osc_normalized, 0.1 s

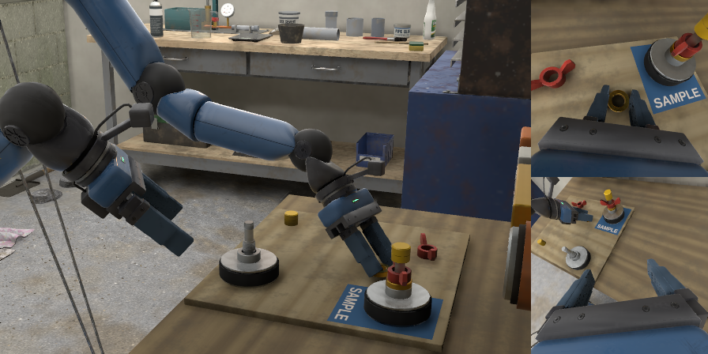R 478 -273 986, 63 35 -69, 44 -89 -5, 94. L 730 8 831, 60 -35 -72, -50 -87 0, 37. Camera 781 -1081 1331, -21 93 -31, 98 22 0

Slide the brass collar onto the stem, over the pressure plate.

[0.000, 0.000, 0.000, 0.000, 0.000, 0.000, -1.00, -0.084, -0.024, 0.056, 0.001, 0.002, -0.019, 1.00]
